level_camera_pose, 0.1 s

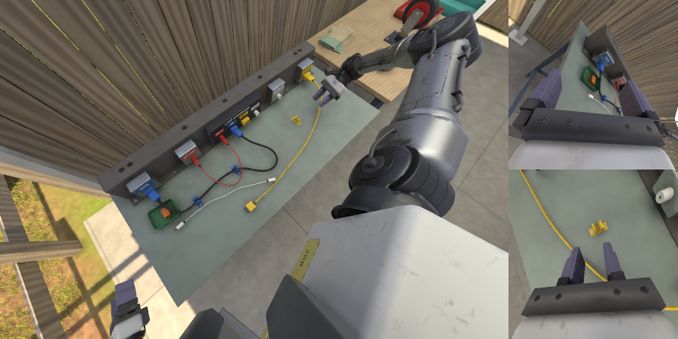R 294 606 572, -64 69 -33, -46 0 89, 33. L -361 556 -151, -52 24 82, 49 -70 52, 94. Base. Head -57 69. Camera 717, 0 93 36, 100 0 0
R574651393436569467454500589033 L410639212448524582549430552094 B500500500 E500500

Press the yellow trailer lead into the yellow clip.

R573652387443569456439500579033 E501500
